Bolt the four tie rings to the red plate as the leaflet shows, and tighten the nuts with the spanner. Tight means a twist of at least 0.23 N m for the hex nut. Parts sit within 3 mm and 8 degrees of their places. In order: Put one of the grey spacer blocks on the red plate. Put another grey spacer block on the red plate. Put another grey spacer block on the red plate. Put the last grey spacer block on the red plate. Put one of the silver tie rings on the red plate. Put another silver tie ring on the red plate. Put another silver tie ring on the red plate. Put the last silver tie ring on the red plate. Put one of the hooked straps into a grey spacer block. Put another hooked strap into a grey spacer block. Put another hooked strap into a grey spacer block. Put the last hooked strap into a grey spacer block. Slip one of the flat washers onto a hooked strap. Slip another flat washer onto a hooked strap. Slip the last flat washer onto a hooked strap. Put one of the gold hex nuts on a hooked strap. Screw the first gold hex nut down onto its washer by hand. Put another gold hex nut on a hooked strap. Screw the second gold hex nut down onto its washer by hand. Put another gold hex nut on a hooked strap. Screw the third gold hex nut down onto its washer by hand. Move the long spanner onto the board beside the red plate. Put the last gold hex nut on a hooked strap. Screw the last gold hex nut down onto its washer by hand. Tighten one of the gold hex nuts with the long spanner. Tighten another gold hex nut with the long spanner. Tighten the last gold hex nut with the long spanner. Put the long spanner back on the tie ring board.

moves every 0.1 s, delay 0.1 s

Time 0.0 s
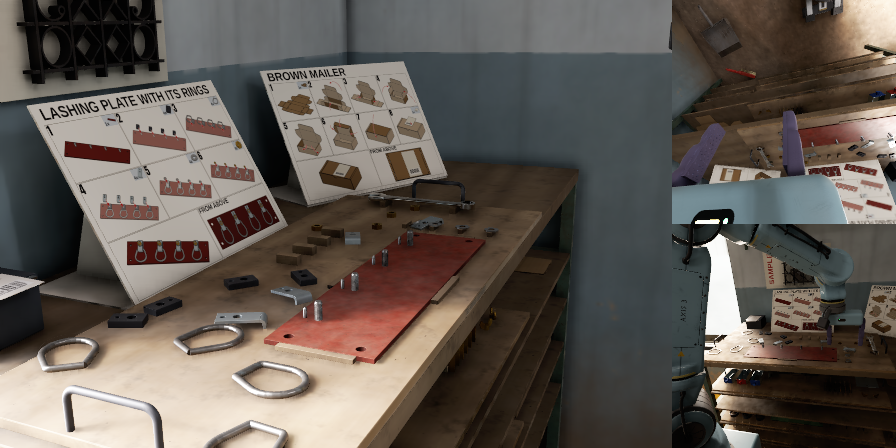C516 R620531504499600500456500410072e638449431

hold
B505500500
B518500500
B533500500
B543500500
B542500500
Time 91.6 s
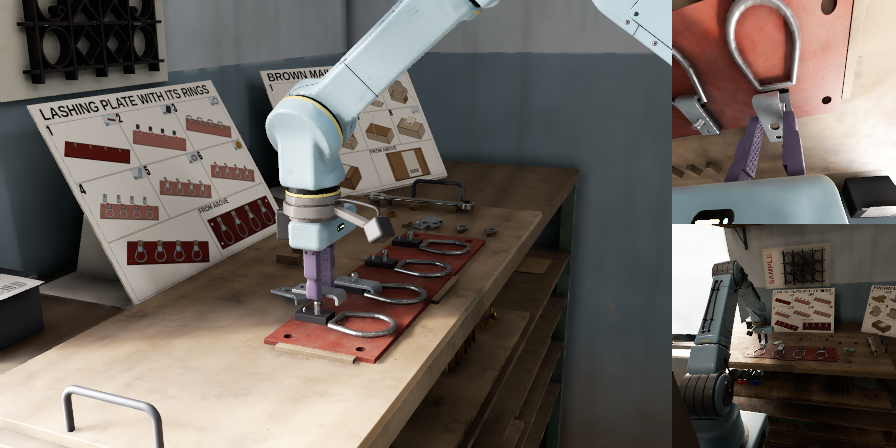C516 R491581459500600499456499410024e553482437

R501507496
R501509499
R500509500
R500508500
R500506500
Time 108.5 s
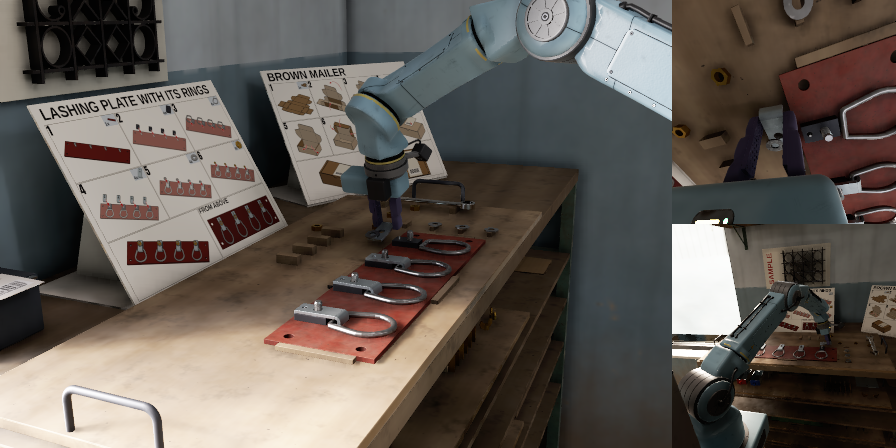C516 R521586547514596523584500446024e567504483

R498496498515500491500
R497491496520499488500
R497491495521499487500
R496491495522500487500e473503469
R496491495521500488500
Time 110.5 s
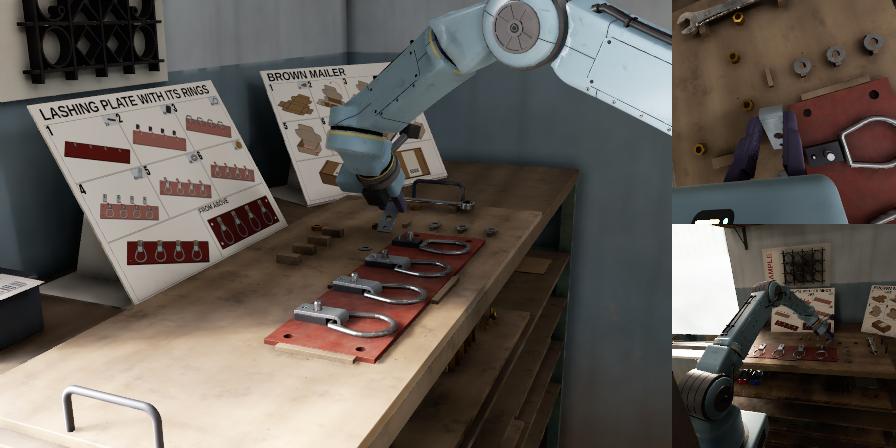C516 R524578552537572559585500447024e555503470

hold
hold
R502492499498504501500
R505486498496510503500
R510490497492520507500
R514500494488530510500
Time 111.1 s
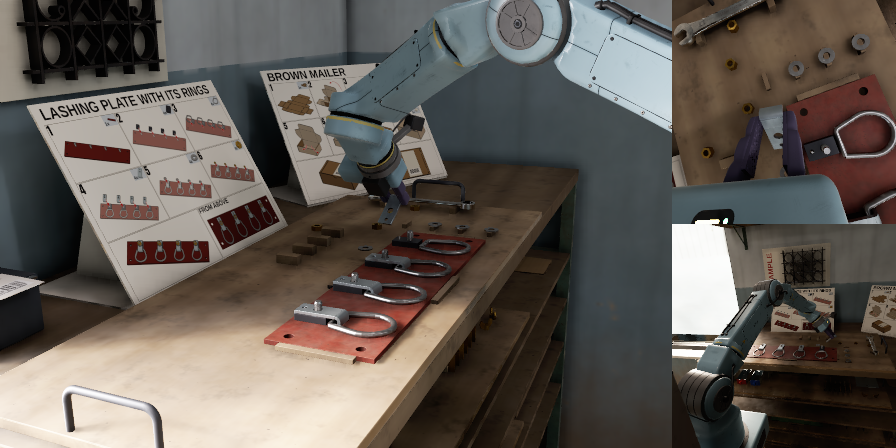C516 R527574551541578548575501434024e557503472

R516504492488535513500
R515504490489536516500
R513505488491536517500
R511506487494536518500
R508506485497536519500
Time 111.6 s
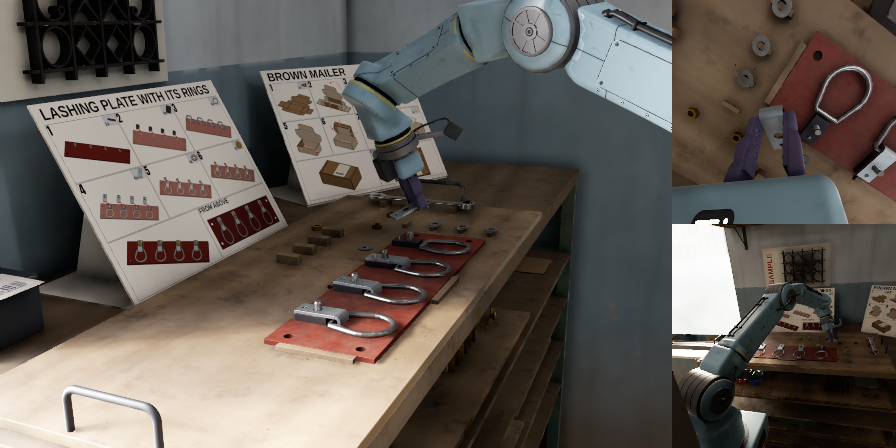C516 R534577545532594507518501402024e565504481

R506505485499535519500
R504506485501534518500
R501505487503532517500
R500505491503524512500
R500505495502514507500
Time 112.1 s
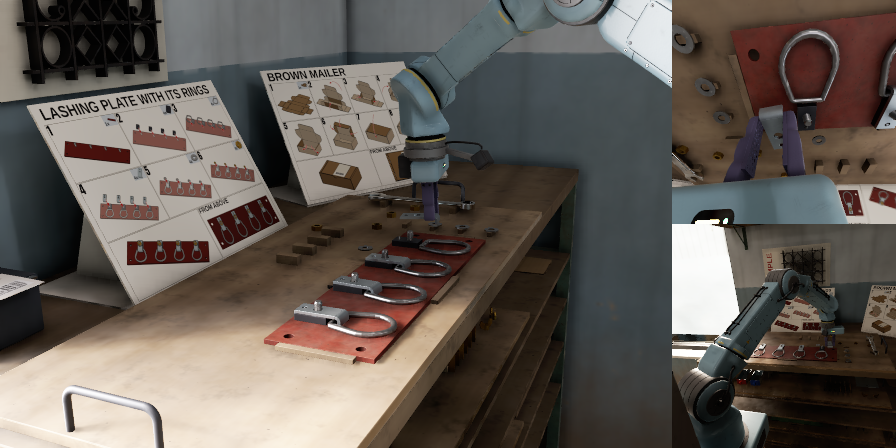C516 R535580538503600499460500408024e575491480

R499504498501506503500
hold
hold
hold
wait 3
R497500494
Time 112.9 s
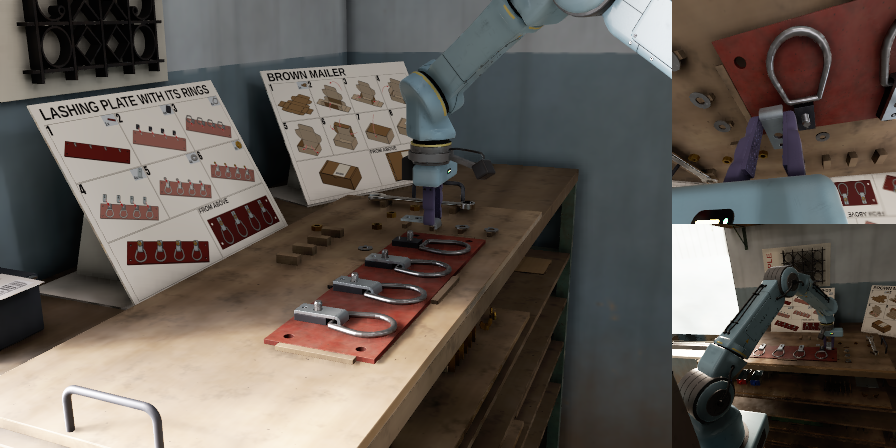C516 R535581538500600500455500410024e576490480

R495500489
R493500487
R494500488500500501500
R494501489
R495502490
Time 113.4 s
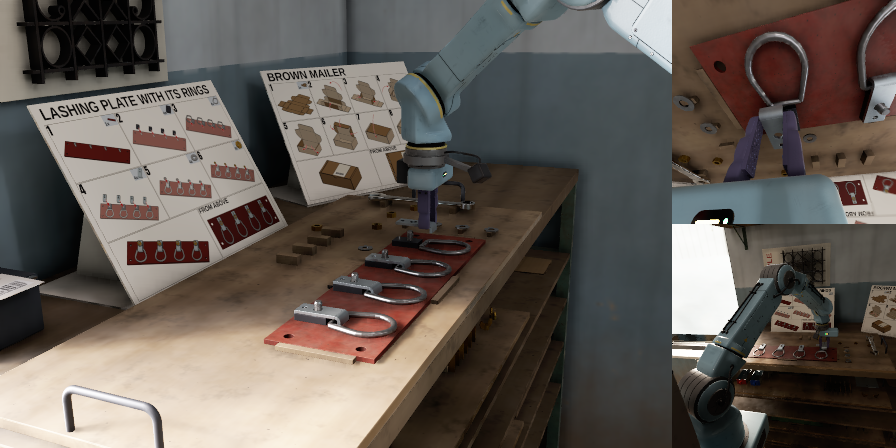C516 R532581533499600500456500410024e574488477

R497505494
R499507498
R500509500
R500509500
R500507500
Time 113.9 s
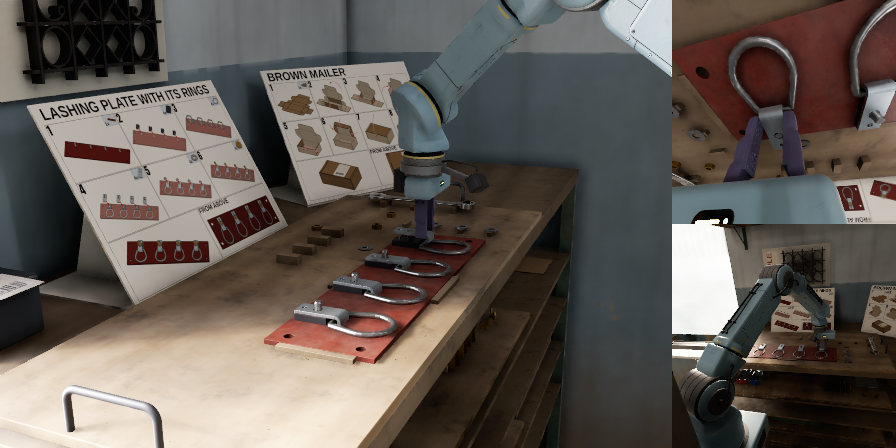C516 R531585530499600500456499410024e573489477

R500505500
hold
R500501500
hold
hold
R500500500499500500510
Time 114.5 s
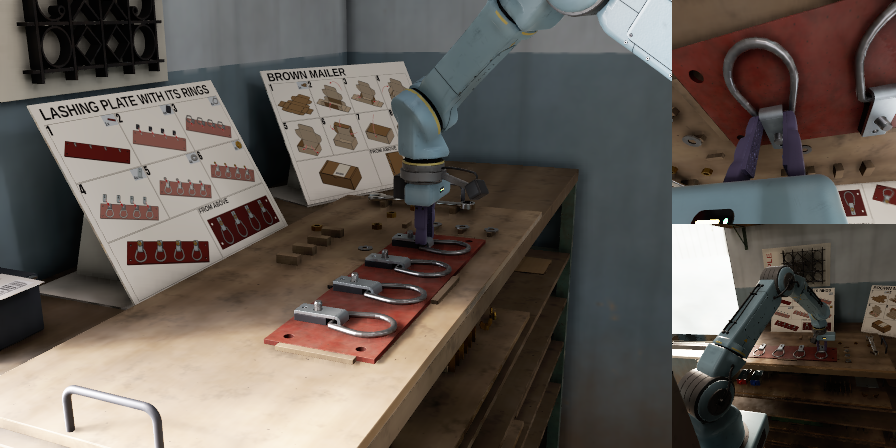C516 R531586530499600500456499410024e573490477

R500500500499500500509
hold
hold
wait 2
R499498499
R498495498
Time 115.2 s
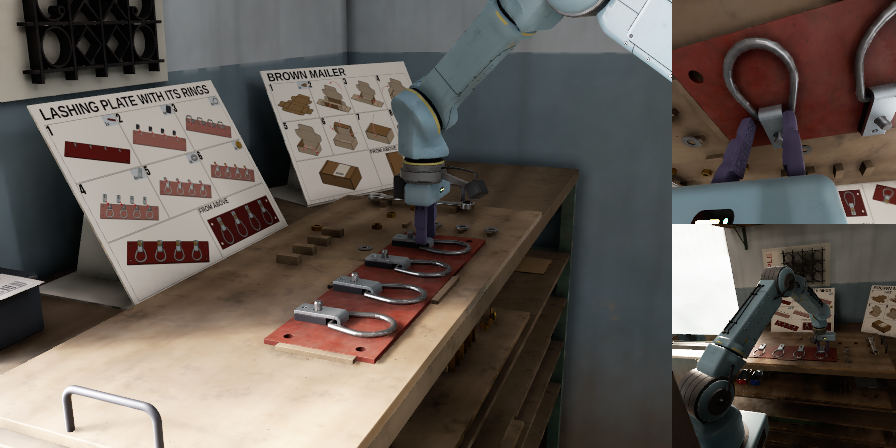C516 R531586530499600499456499410033e573490478

R497488498
R493483500
R477485501501500500500
R461492502
R455499501500500499500
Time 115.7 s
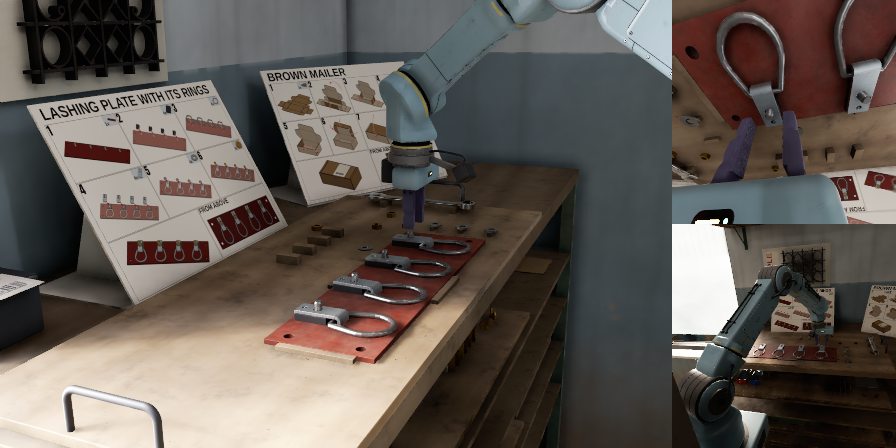C516 R521579530499600500456499410033e569492476

R459503502
R473508501
R488511501
R498507501501500500500
R500502500
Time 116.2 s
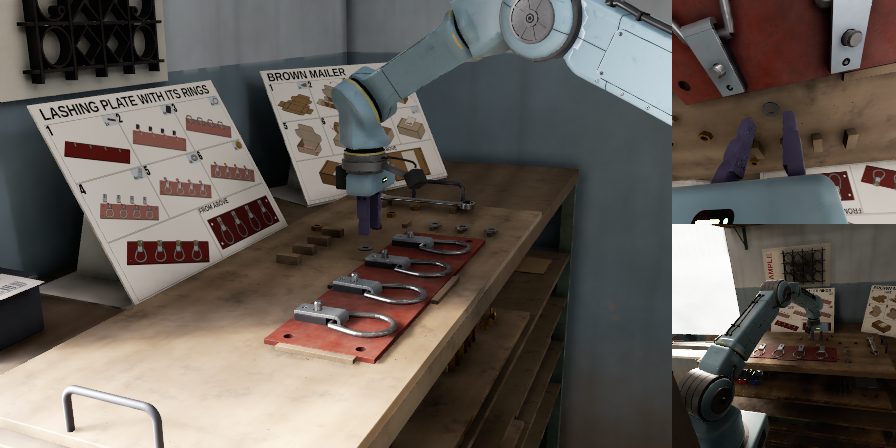C516 R509583531500600500456500410033e561502477

hold
hold
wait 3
R497504505
R495508508
R496512507
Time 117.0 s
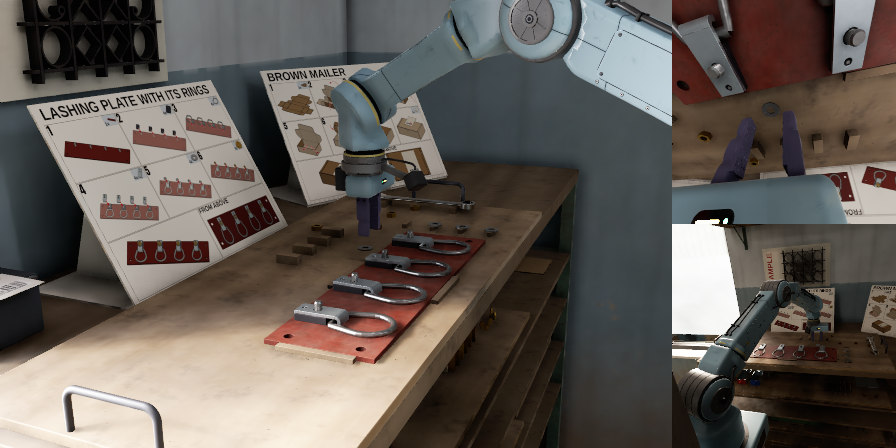C516 R508584533500600500456500410033e560505478

R498511503
R499511501
R500510501
R500508500
R500506500
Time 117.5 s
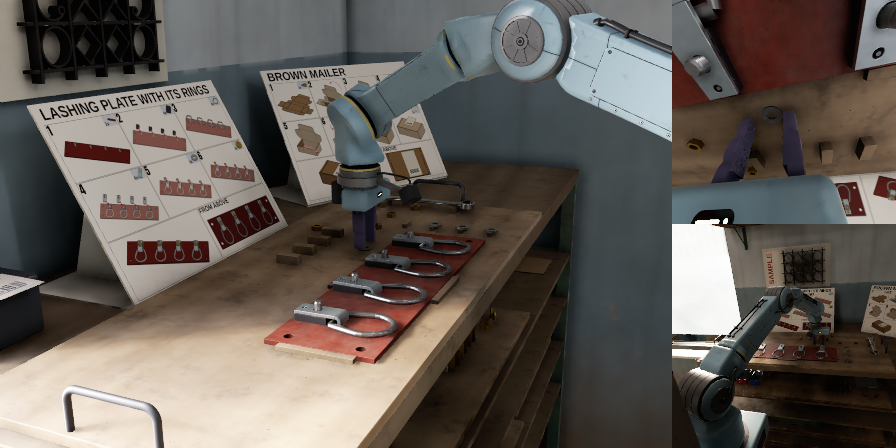C516 R507590534500600500456500410033e559509479

R500503500
hold
R500503500499500500467
hold
hold
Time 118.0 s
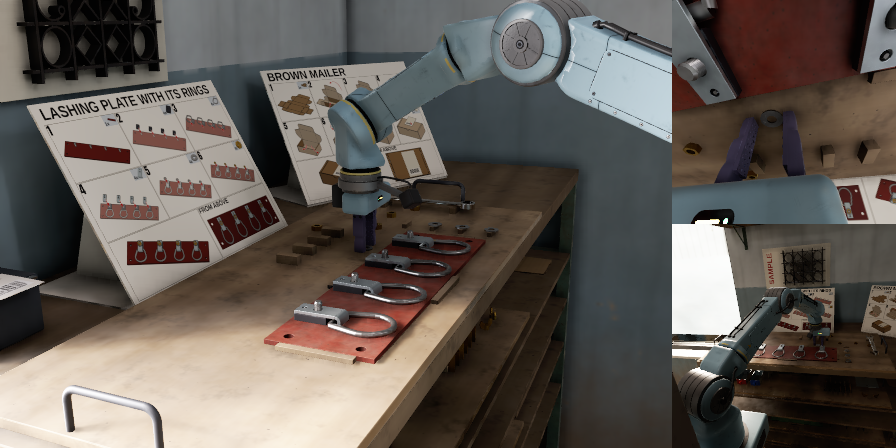C516 R507590534499600500456499410022e560509479

hold
hold
hold
hold
hold
R500491500
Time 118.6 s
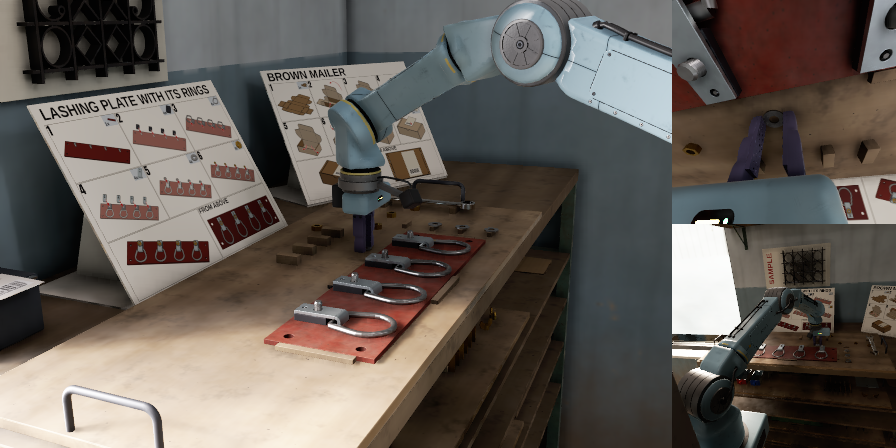C516 R507590534499600500456499410021e560509479

R499479496
R495471480
R491473463
R487482450
R486493444
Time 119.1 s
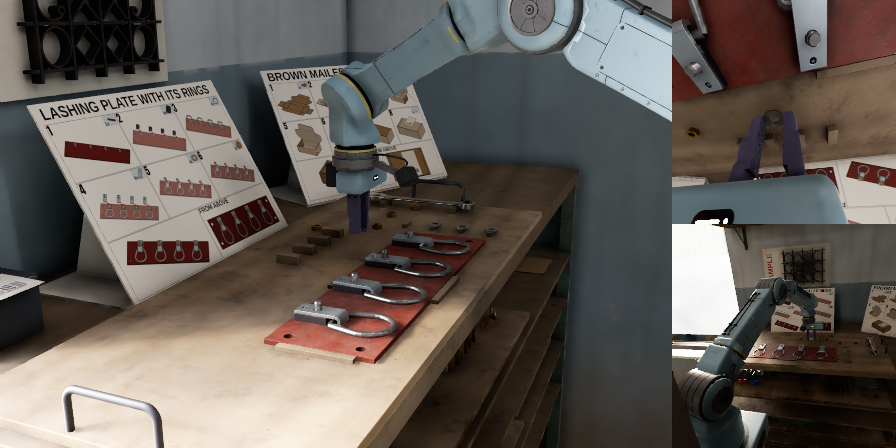C516 R503579520500600500456500410021e559497470

R485499441
R485500441
R485500442
R485500441
R486500441
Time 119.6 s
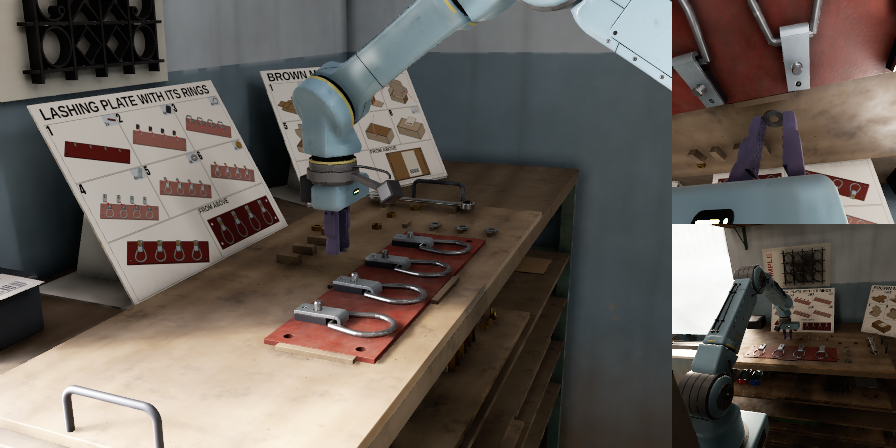C516 R495578489500600500455500410021e555487452

R486500442
R486500444501500500500
R487500449
R491503465
R496507482
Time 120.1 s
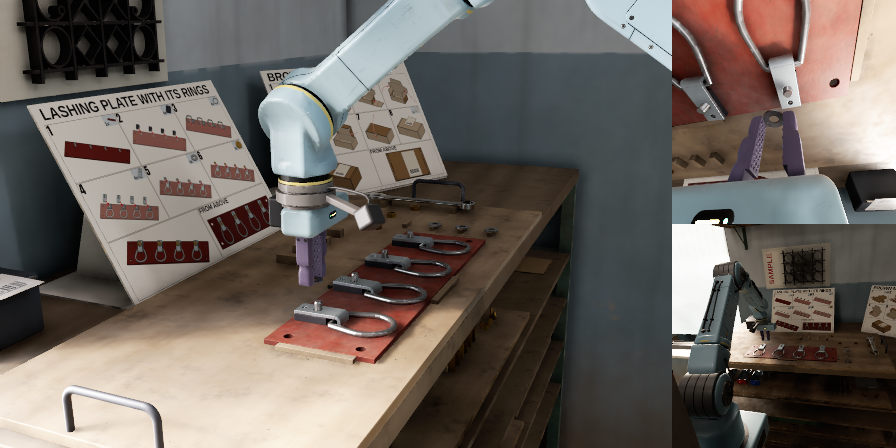C516 R487579461500600501455501410021e551484437

R498506494
R499502498
hold
hold
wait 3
R505501498
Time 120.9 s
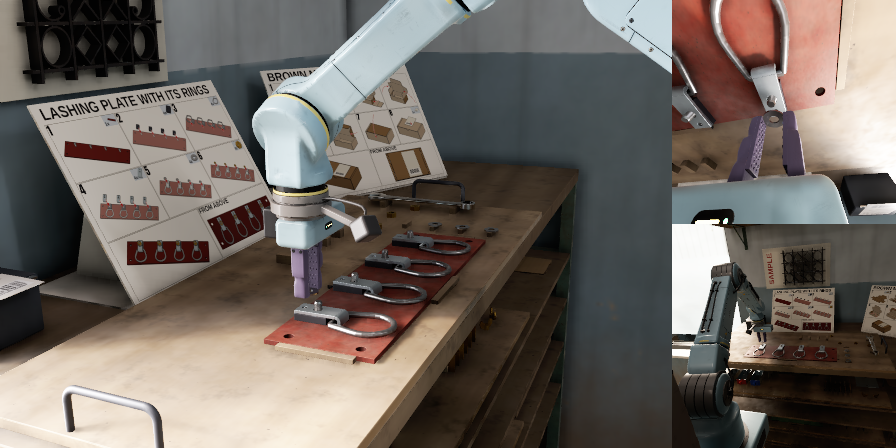C516 R487580460500600500455500410021e550484436

R509503497
R507505497
R503508499
R501509499499500500500
R501508500
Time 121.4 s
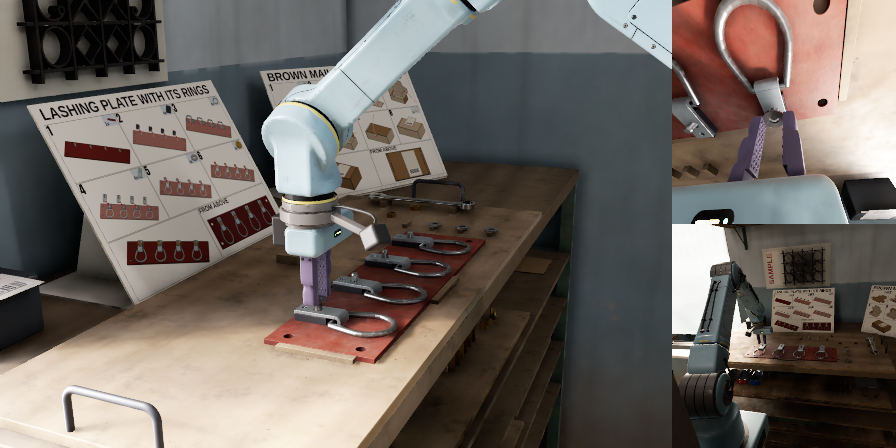C516 R489583459500600500455500411021e551484436

R500506500
R500505500
hold
hold
R500500500500500500511
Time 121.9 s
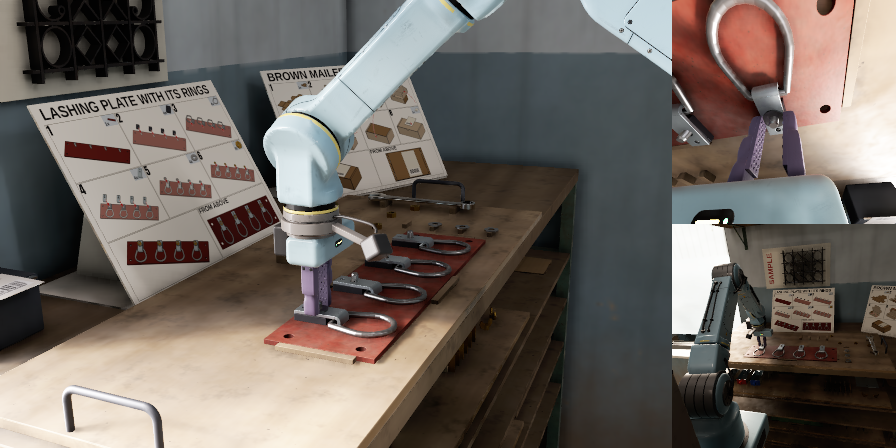C516 R490585459500600500455499411021e550485437

hold
hold
hold
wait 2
R499499499
R499496499
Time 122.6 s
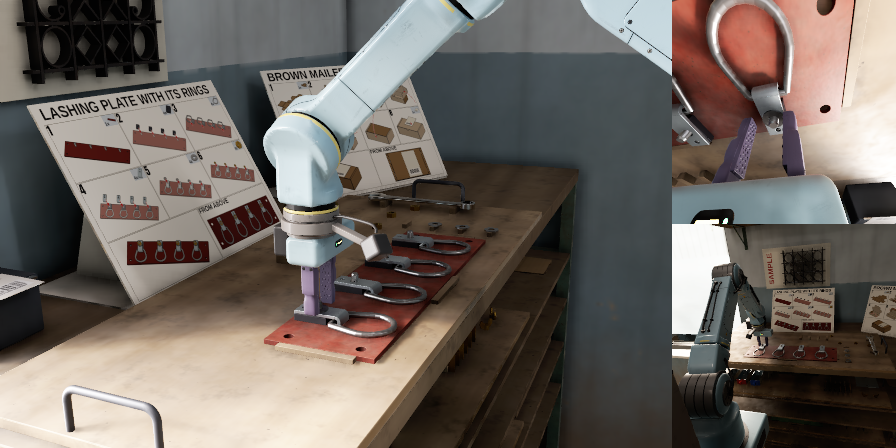C516 R489585459500600500455499411032e550485436

R501489501500501500500
R505483506500503500500
R515486522500510500500
R525492538500518500500
R531497547500522500500
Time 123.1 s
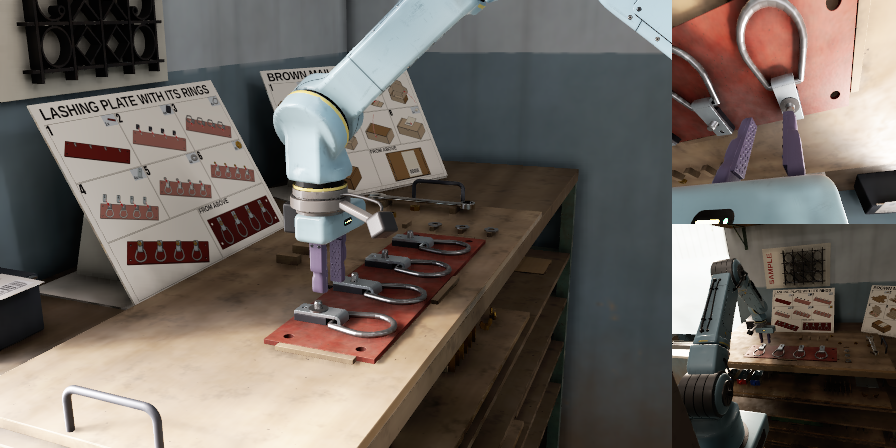C516 R496579467500600500443499418032e555480439

R532499548500523500500
R533500549500523500500
R534500550500523500500
R533500549500523500500
R533500549501523499500
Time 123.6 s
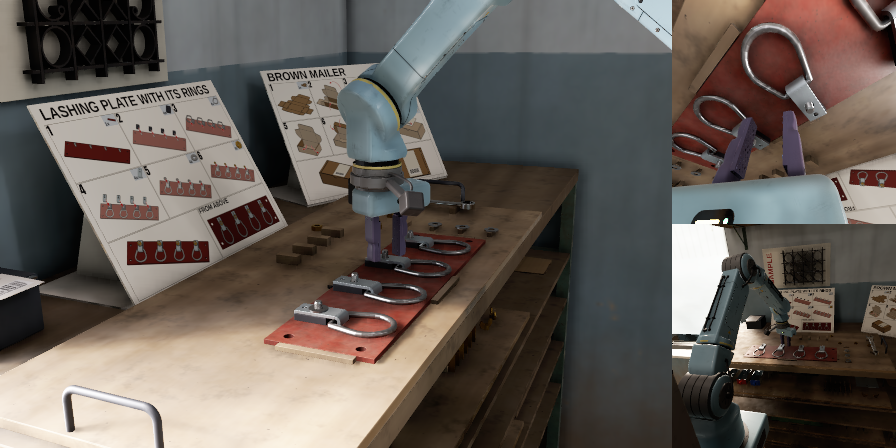C516 R514579493499600500413499450032e562478450

R534501550501523499500
R534500550500523500500
R533500549500523500500
R533500548500523500500
R534500549500523500500
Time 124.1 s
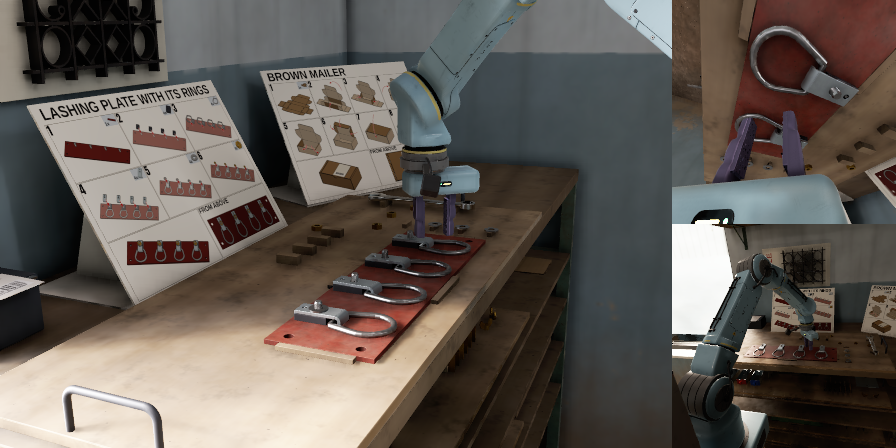C516 R533579519500600500400500491032e567481462

R535500550500523500500
R533500548500522500500
R533501547500522500500
R532500545501521500500
R528501540501518500500
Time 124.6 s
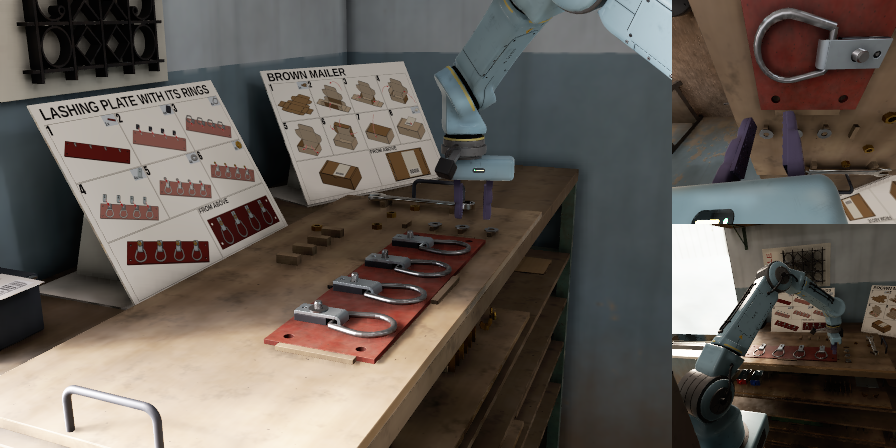C516 R552579545500600500405500533032e573489477

R519504527500512500500
R510507515500507500500
R503505505
hold
hold
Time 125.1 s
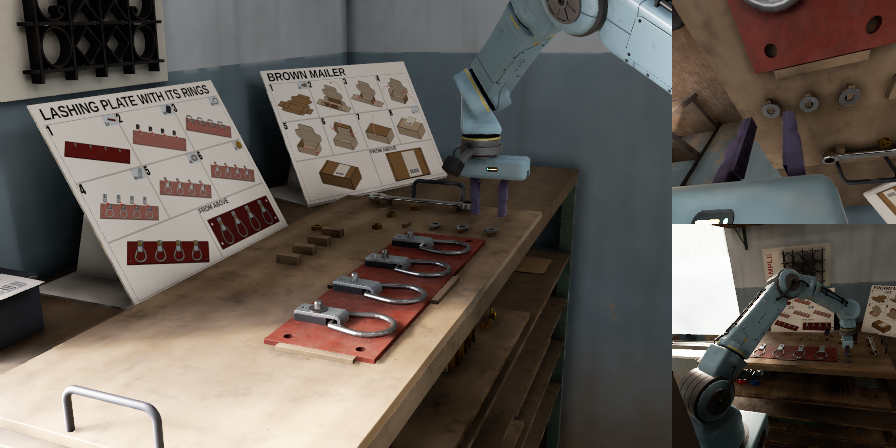C516 R557581553500600500410500544032e575494482

hold
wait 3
R504504503
R507508505
R507510504
R504510502
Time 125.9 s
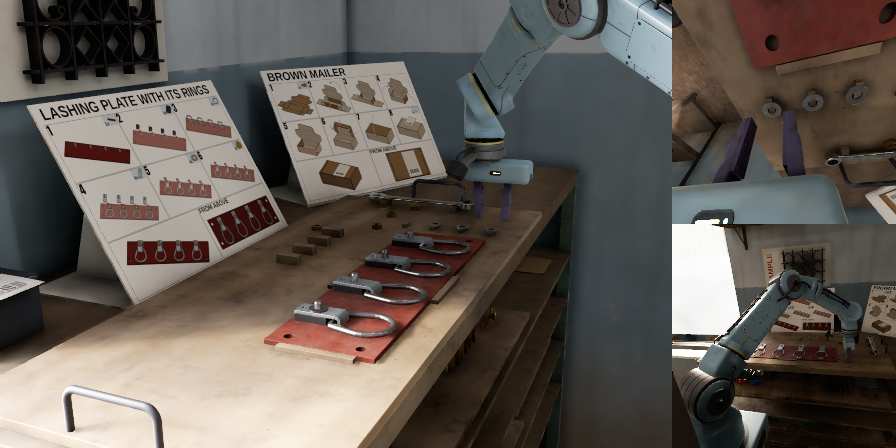C516 R559584554500600500410500544032e575495484

R501510501
R500510500
R500508499
R500506500
hold
